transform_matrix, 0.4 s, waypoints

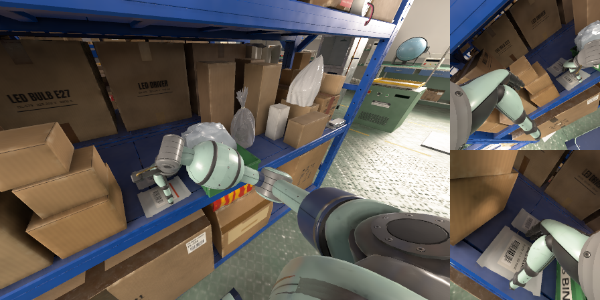R 528 -82 31, -3 4 -100, 100 9 -2, 96, tips 15 -12 123, 21 106 124, 4 107 125, -13 106 121. L 358 135 312, 0 0 -100, -100 0 0, 96, tips 15 12 123, 21 -106 124, 4 -106 125, -13 -107 122. Camera 120 -50 430, 69 -47 -56, -56 -83 1
right matrix: -0.087 0.996 -0.027 0.528 0.995 0.088 0.038 -0.082 0.040 -0.023 -0.999 0.031; gripper: 0.096; thumb: 0.015 -0.012 0.123; index: 0.021 0.106 0.124; middle: 0.004 0.107 0.125; ring: -0.013 0.106 0.121
left matrix: 0.002 -1.000 0.003 0.358 -1.000 -0.002 -0.001 0.135 0.001 -0.003 -1.000 0.312; gripper: 0.096; thumb: 0.015 0.012 0.123; index: 0.021 -0.106 0.124; middle: 0.004 -0.106 0.125; ring: -0.013 -0.107 0.122

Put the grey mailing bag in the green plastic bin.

right matrix: -0.087 0.996 -0.025 0.532 0.995 0.088 0.039 -0.081 0.041 -0.022 -0.999 0.011; middle: 0.004 0.107 0.126
left matrix: 0.002 -1.000 0.001 0.358 -1.000 -0.002 0.001 0.135 -0.001 -0.001 -1.000 0.312
